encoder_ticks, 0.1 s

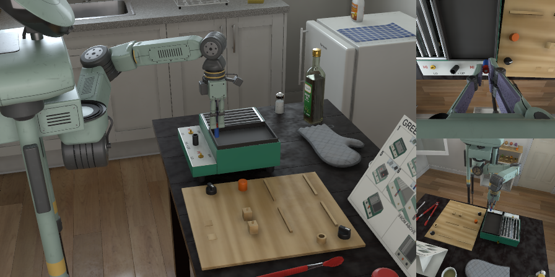R joints -79 105 75 108 71 99 -26, 642 172 200, 0 -1 -100, -11 -99 1, 11. Torso joints 618. Base. Camera 150 -1312 939, 27 85 -45, 95 -31 -4
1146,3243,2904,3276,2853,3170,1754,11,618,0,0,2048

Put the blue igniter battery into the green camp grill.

1083,3230,2899,3261,2867,3187,1832,0,618,0,0,2048
